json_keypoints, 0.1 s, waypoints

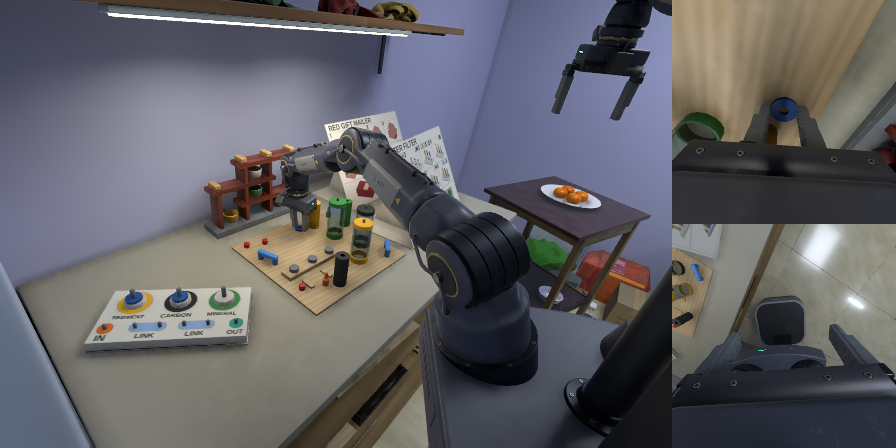R 441 -64 486, 0 0 -100, 0 -100 0, 110. L 580 570 22, 13 -6 -99, 44 90 1, 33. Base. Camera -374 374 603, 86 7 -50, 13 -99 8
{"right": {"points": [440.9, -63.8, 605.7, 440.7, 1.1, 485.6, 440.7, -128.9, 485.8]}, "left": {"points": [564.6, 576.6, 140.9, 592.1, 593.8, 22.4, 568.7, 546.1, 22.0]}, "base": [0.0, 0.0, 0.000]}

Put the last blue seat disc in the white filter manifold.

{"right": {"points": [441.5, -63.7, 605.3, 441.4, 1.3, 485.3, 441.4, -128.7, 485.3]}, "left": {"points": [563.9, 577.4, 142.2, 590.5, 591.8, 23.5, 568.7, 547.9, 23.4]}, "base": [-0.1, -0.1, 0.001]}
